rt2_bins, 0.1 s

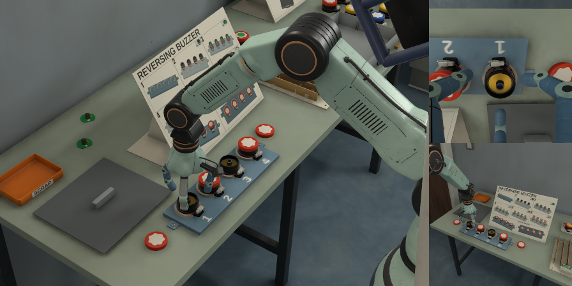R 538 87 862, 0 0 -100, 49 87 0, 75, tips 0 -52 147, 36 21 143, -37 21 145. Base. Camera -231 1038 1996, 46 -63 -62, -81 -59 1

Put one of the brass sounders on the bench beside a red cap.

0 128 128 128 128 128 128 155 128 131 127 125 126 126 131 126 125 128 128 128
